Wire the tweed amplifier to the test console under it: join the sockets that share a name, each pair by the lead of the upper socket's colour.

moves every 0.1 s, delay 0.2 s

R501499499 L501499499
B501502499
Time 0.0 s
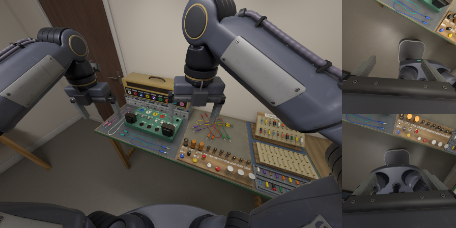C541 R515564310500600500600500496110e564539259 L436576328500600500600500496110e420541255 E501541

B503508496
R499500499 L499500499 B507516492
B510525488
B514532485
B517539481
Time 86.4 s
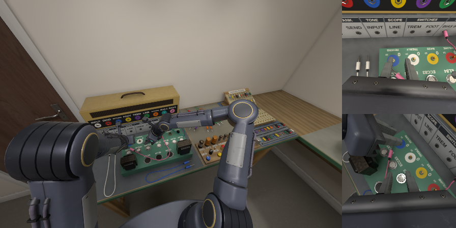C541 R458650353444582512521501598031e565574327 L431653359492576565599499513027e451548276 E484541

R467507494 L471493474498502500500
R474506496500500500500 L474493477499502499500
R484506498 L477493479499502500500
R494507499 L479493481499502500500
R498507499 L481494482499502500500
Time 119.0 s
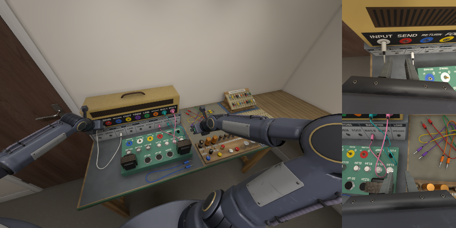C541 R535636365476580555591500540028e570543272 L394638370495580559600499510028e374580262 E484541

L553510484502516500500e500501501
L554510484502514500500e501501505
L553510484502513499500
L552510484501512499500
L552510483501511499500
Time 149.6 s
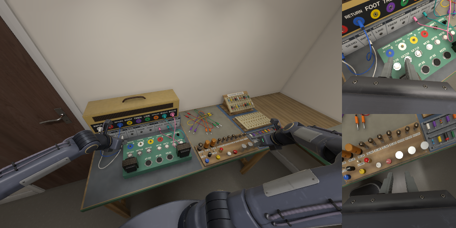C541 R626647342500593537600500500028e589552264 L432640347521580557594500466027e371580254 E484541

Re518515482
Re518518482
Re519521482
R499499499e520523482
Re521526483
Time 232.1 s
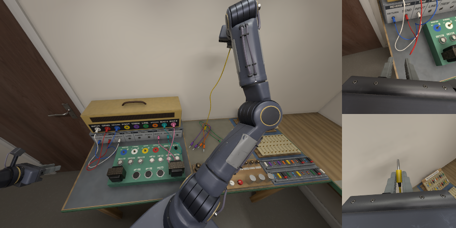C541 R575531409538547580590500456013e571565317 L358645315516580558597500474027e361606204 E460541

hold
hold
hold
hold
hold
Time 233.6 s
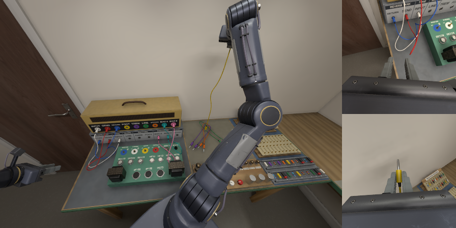C541 R575531409538547580590500456013e571565317 L358645315516580558597500474027e361606204 E460541

hold
hold
hold
hold
hold
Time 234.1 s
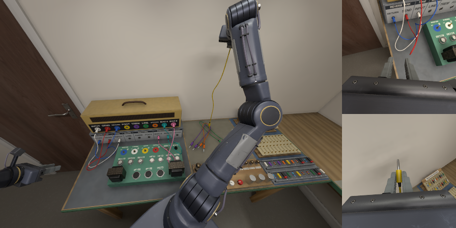C541 R575531409538547580590500456013e571565317 L358645315516580558597500474027e361606204 E460541

hold
hold
hold
hold
hold
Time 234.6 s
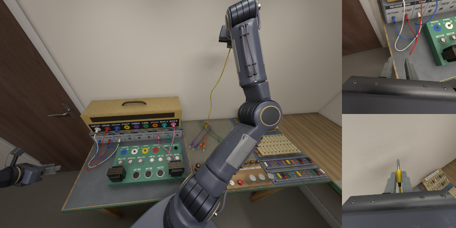C541 R575531409538547580590500456013e571565317 L358645315516580558597500474027e361606204 E460541

hold
hold
hold
hold
hold
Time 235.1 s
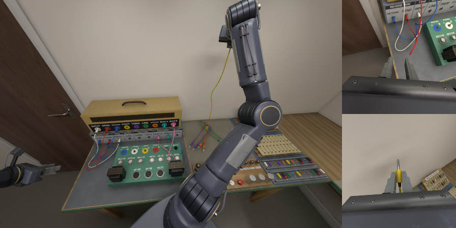C541 R575531409538547580590500456013e571565317 L358645315516580558597500474027e361606204 E460541

hold
hold
hold
hold
hold
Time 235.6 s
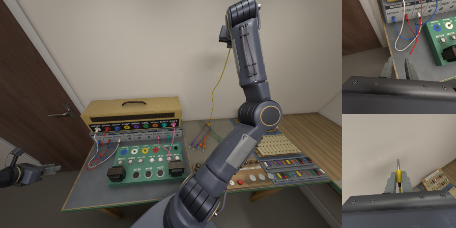C541 R575531409538547580590500456013e571565317 L358645315516580558597500474027e361606204 E460541

hold
hold
hold
hold
hold
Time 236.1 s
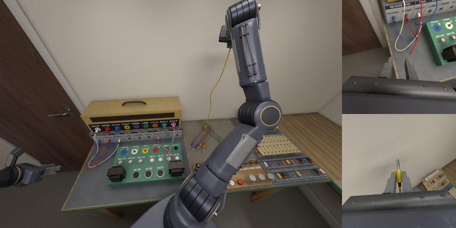C541 R575531409538547580590500456013e571565317 L358645315516580558597500474027e361606204 E460541

hold
hold
hold
hold
hold
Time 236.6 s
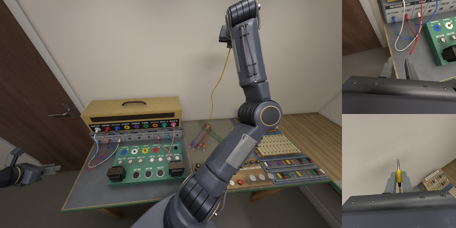C541 R575531409538547580590500456013e571565317 L358645315516580558597500474027e361606204 E460541

hold
hold
hold
hold
hold
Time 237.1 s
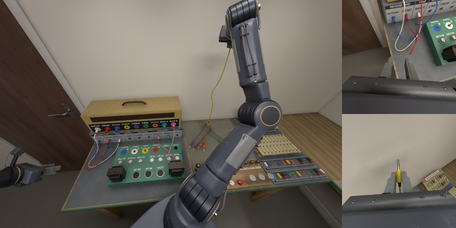C541 R575531409538547580590500456013e571565317 L358645315516580558597500474027e361606204 E460541

hold
hold
hold
hold
hold
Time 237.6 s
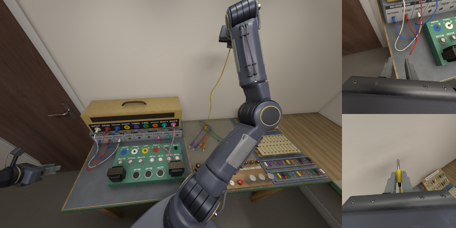C541 R575531409538547580590500456013e571565317 L358645315516580558597500474027e361606204 E460541

hold
hold
hold
hold
hold
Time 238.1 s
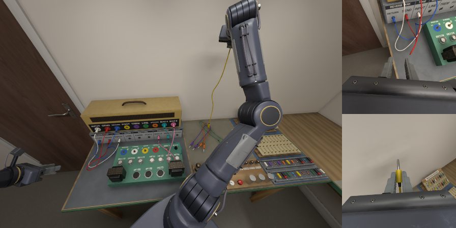C541 R575531409538547580590500456013e571565317 L358645315516580558597500474027e361606204 E460541

hold
hold
hold
hold
hold
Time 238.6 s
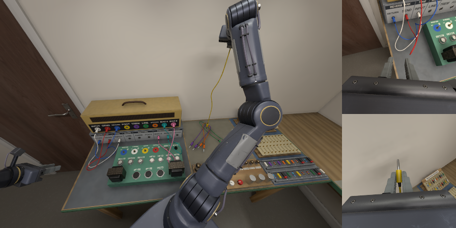C541 R575531409538547580590500456013e571565317 L358645315516580558597500474027e361606204 E460541

hold
hold
hold
hold
hold
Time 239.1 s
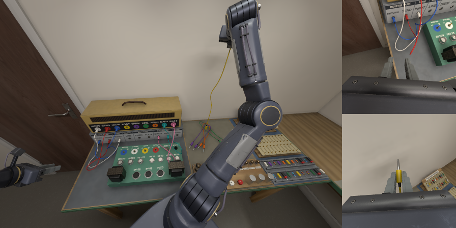C541 R575531409538547580590500456013e571565317 L358645315516580558597500474027e361606204 E460541

hold
hold
hold
hold
hold
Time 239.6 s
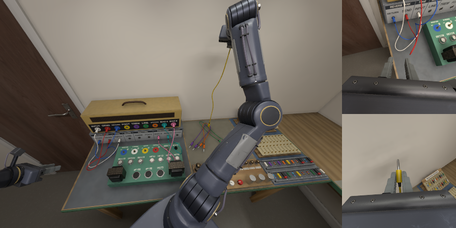C541 R575531409538547580590500456013e571565317 L358645315516580558597500474027e361606204 E460541

hold
hold
hold
hold
hold
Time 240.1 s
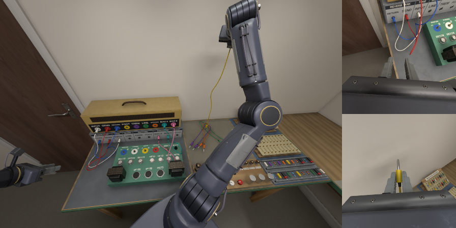C541 R575531409538547580590500456013e571565317 L358645315516580558597500474027e361606204 E460541

hold
hold
hold
hold
hold
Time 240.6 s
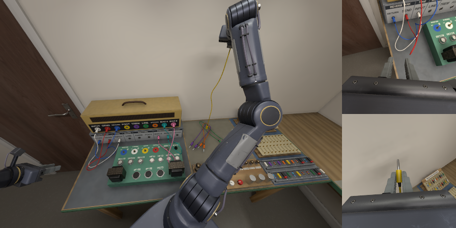C541 R575531409538547580590500456013e571565317 L358645315516580558597500474027e361606204 E460541

hold
hold
hold
hold
hold
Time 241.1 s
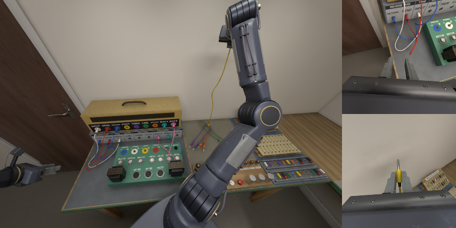C541 R575531409538547580590500456013e571565317 L358645315516580558597500474027e361606204 E460541

hold
hold
hold
hold
hold
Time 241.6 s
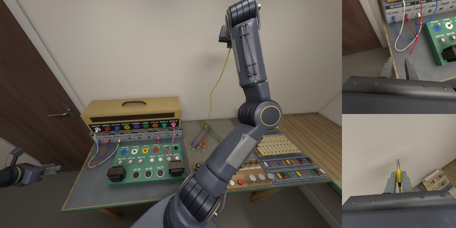C541 R575531409538547580590500456013e571565317 L358645315516580558597500474027e361606204 E460541

hold
hold
hold
hold
hold
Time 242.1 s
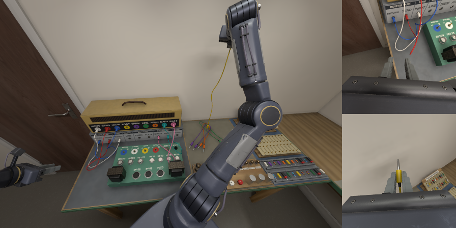C541 R575531409538547580590500456013e571565317 L358645315516580558597500474027e361606204 E460541

hold
hold
hold
hold
hold
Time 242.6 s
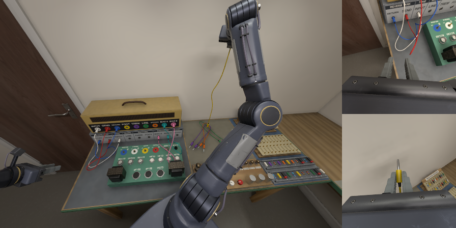C541 R575531409538547580590500456013e571565317 L358645315516580558597500474027e361606204 E460541

hold
hold
hold
R492493494500497500500
R483486490500494500500
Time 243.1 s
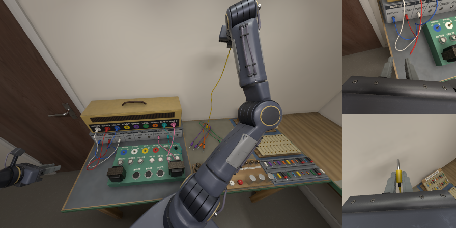C541 R575531409538547580590500456013e571565317 L358645315516580558597500474027e361606204 E460541

R478483488500493500500
R476482487500492500500
R474481486500491500500e490493500
R472482485501490500500e490493500
R467483484501489500500e490492498
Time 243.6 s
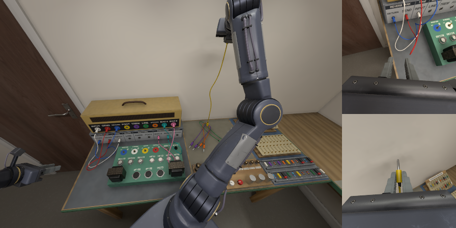C541 R566525405530547583594500466013e567561316 L358645315516580558597500474027e361606204 E460541

R462483482500488500500e488491498
R455484479500486500500
R451488478500485500500
R449489478500484500500
R447490478500484500500
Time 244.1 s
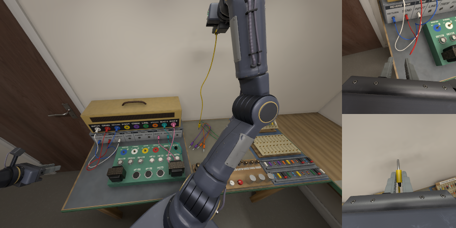C541 R546516397511546588599500487013e562557315 L358644315516580558597500474027e362606204 E460541

R446492479501485500500
R446493481501486501500e487496504
R446494482502486501500e485496504
R444495483502486501500e485495502
R445496486503488501500e485494501 L501499499
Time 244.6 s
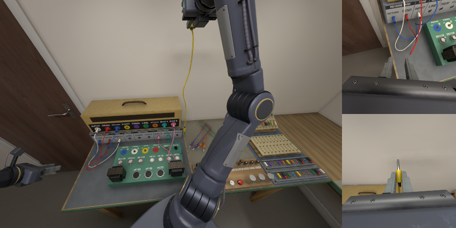C541 R516511387486546588599500516013e555553315 L358645315516580558597500474027e362606204 E460541

R445496487503488501500e484495502
R444497487503488502500e482496504
R443497488504488502500e479498507
R444498489504489502500e476499510
R444499489503489502500e473501513
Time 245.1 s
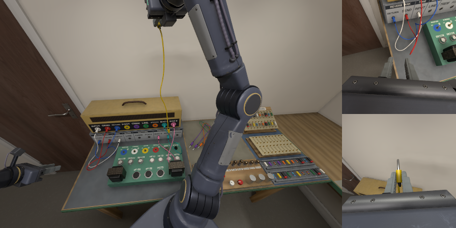C541 R485509379465541584592500538013e546550316 L359645314516580558597500474027e362606204 E460541

R446504489502489501500e474503515
R450512490501491501500e478505514
R457524493499493500500e486508514
R464534495498494498500e492510515
R473539497497495497500e497511515
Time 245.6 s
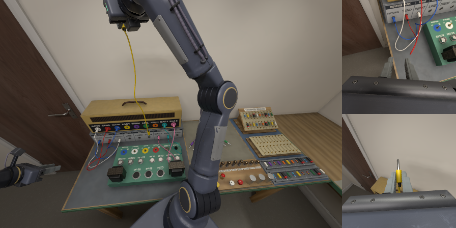C541 R455511374449536578583500555013e534551322 L359645314516580558597500474027e362606204 E460541

R477542498495497497500e497511515
R478543498495497497500e496511514
R480544496495497496500e497510513
R488545489495499496500e502508509
R496544479494500495500e506505505
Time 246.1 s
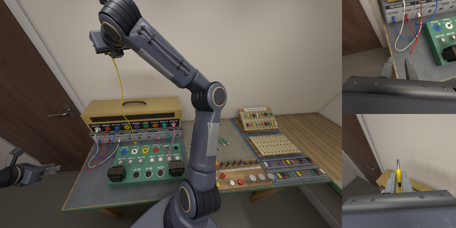C541 R438533373444544571579500562013e531557330 L359644314516580558597500474027e362606203 E460541

R503539468494501495500e507501500
R506537460493502495500e506498496
R507540461493502495500e505498496
R508545467493502494500e505500499
R510549475493502494500e505503503
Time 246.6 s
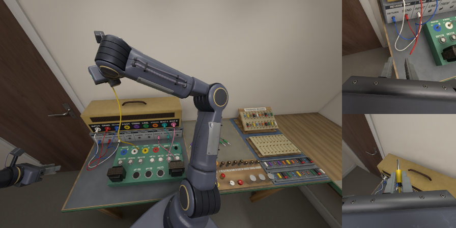C541 R435556360449555566579500561013e534558331 L359644314516580558597500474027e362606203 E460541

R511553481493503495500e504505506
R511554487493503495500e503507507
R512555490493503495500e503509508
R513554494493504496500e502510509
R514554496494505496500e501510510
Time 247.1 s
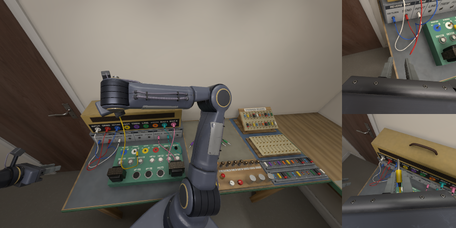C541 R439584347458568560582500557013e538560333 L359645314516580558597500474027e362606204 E460541

R515555498494506496500e499511510
R516553499494507496500e499511511
R518553501493508497500e498512511
R520553503493509497500e499513512
R521552505494510497500e498516513
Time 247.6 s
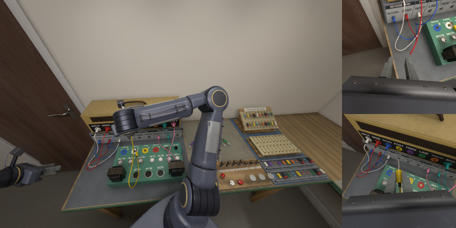C541 R446614346470577555588500548013e538565338 L359644314516580558597500474027e362606204 E460541

R520552507494511497500e497518514
R519551509494511498500e497521515
R517548513494511498500e498524517
R511543525493511498500e499527517
R504537536492511498500e499529516
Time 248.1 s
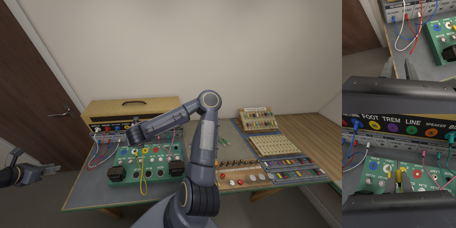C541 R457644349484585550595500530013e538574345 L359644314516580558597500474027e362606203 E460541

R501535541492510499500e498530515
R500534540493510499500e497529514
R500533531495507500500e495527511
R500531520498503500500e496524509
R500525512
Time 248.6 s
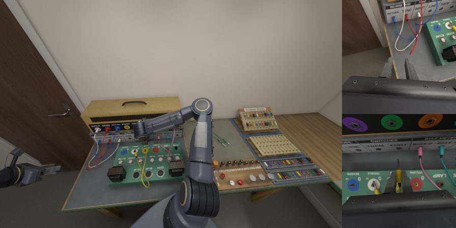C541 R460666367496592539599500510013e537590354 L359645314516580558597500474027e362606203 E460541

R499519506
R500509502
R500502500
hold
hold
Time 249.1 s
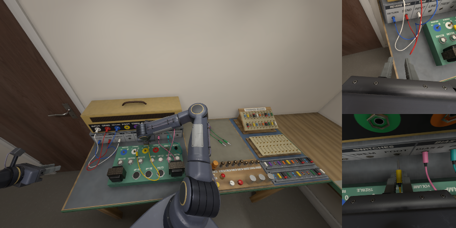C541 R459679374497593537600500508013e535599357 L359645314516580558597500474027e362606203 E460541

hold
hold
R501498500
hold
hold
hold
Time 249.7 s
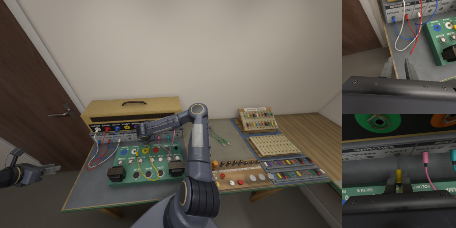C541 R459679374497593537600500508013e535599357 L359645314516580558597500474027e362606203 E460541

R500501500
R499502501499500500500
R499501504
R500501506
R501501507
R500502508502500500500
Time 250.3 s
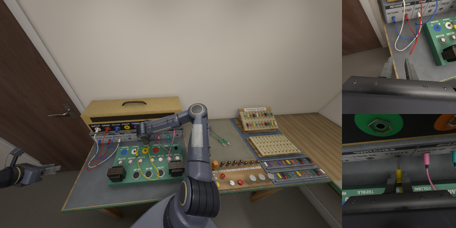C541 R459679376497593536600500508013e535599357 L359645314516580558597500474027e362606203 E460541

R500503506507501501500
R500505503513500501500
R501505504516500501500
R500504503516500502500e493507503
R500502504511500502500
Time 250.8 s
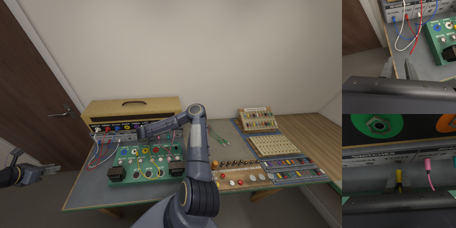C541 R459682379497587549600500507013e533600357 L359645314516580558597500474027e362606203 E460541

R500501505506500501500
R500500508
R500500510
R500500511
hold
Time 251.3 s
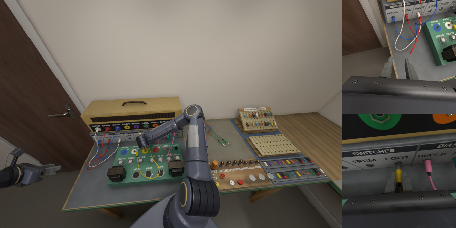C541 R458683380495580560600500507013e530602359 L359645315516580558597500474027e362606204 E460541

hold
R500499510
R500498511
R500498514
R499498519
R499498524
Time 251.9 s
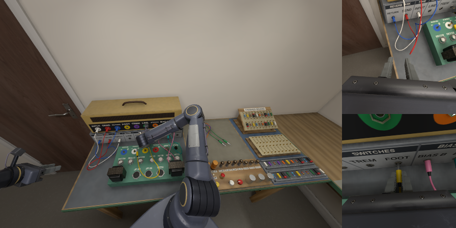C541 R458683380496581559600500508013e530602359 L358645315516580558597500474027e362606204 E460541

R499498527
R500497517
hold
hold
hold
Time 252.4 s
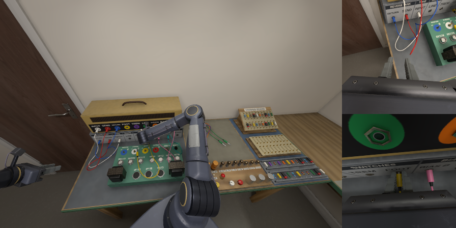C541 R458683386495580559600500508013e531602358 L359645315516580558597499474027e362606204 E460541

R500497508
R500497510
hold
R500497510
hold
hold
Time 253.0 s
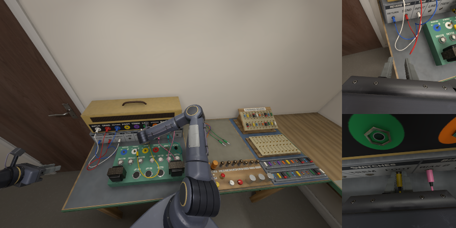C541 R458683386495581559600500507013e531602359 L358645315516580558597500474027e362606204 E460541

R500497512
R499497514
hold
R499497515
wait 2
R500497508
R501497502503500501510
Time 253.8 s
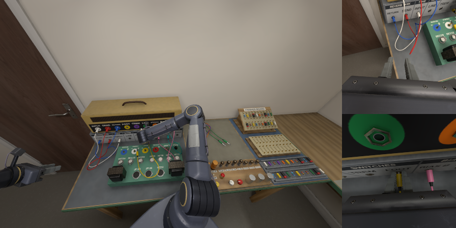C541 R458683387496581559600500507013e531602359 L358645315516580558597500474027e361606205 E460541

R501497501
hold
hold
hold
hold
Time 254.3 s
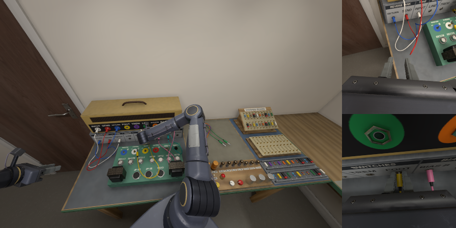C541 R458683386495580560600501508021e531602358 L359645314516580558597499474027e362606203 E460541

R502499501
R502500498
R503502495
R502504492501500500500
R502504492
R501502494
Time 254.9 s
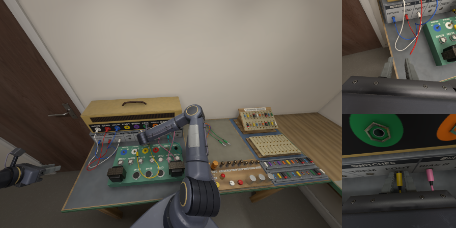C541 R458683385495579561600501507023e531602358 L359645314516580558597500474027e362606203 E460541

hold
hold
R501499500500500500477
hold
hold
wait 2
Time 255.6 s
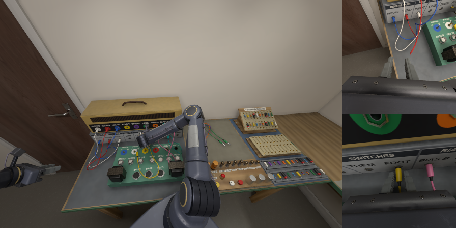C541 R458684383495579562600500507023e530603358 L359645314516580558597500474027e362606203 E460541

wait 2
R500500500
R500500502
R500500506
R500500509
R500500512501500500500e503506501
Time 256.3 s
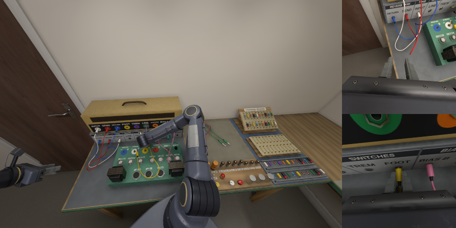C541 R458684383495579561600500507013e530603358 L359645314516580558597500474027e362606203 E460541

R500499513e503506501
R500499511e500501500
hold
hold
hold
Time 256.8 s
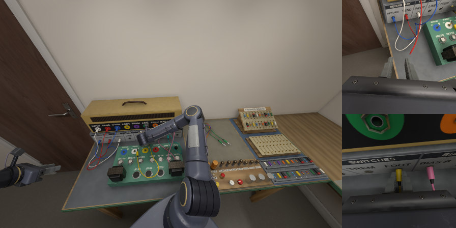C541 R458684385495580560600500508013e530603359 L358644315516580558597500474027e362606204 E460541

R501499506
R501499502502500501515
R501499501
hold
hold
hold
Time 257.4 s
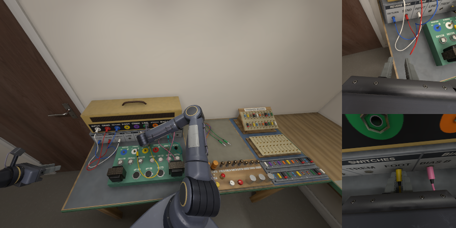C541 R458684384495579561600500507013e531603358 L359645315516580558597499474027e362606204 E460541

hold
R501498498 L503499500
R502490492 L511501503
R503481486 L522504507
R508470485 L533506512
